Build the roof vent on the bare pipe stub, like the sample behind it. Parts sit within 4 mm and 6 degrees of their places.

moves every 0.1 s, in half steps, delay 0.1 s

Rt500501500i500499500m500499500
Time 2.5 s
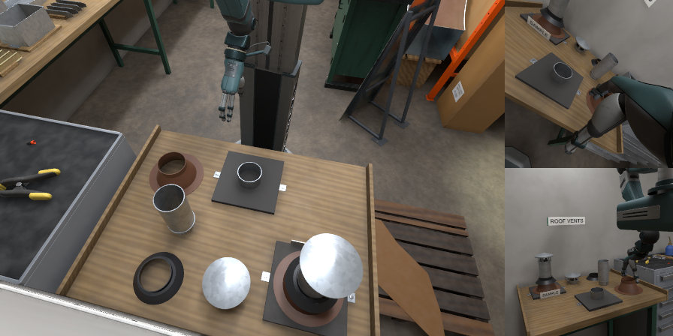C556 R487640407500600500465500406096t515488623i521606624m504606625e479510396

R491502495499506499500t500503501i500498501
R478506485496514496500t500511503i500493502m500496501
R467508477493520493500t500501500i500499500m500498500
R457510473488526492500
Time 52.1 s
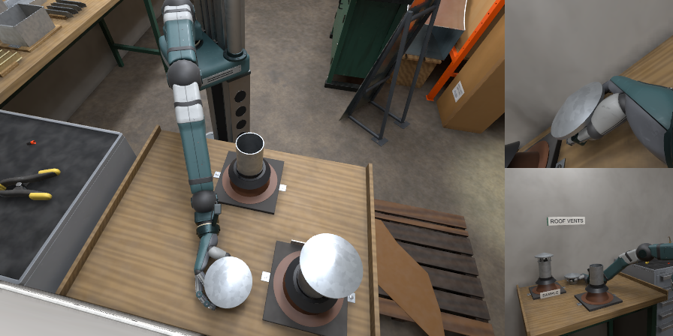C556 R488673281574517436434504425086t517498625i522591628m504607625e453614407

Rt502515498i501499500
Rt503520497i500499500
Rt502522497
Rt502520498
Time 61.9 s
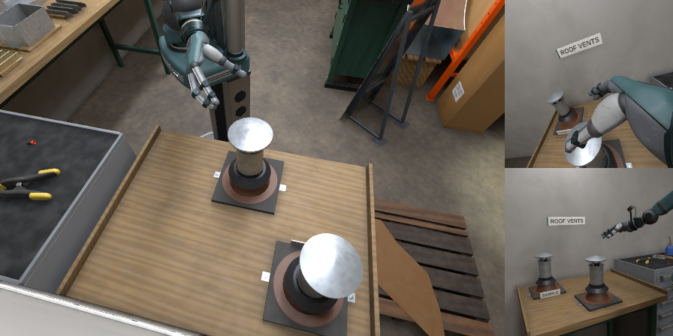C556 R488592368575550457450500413096t515489624i521604624m504605625e436524489

done
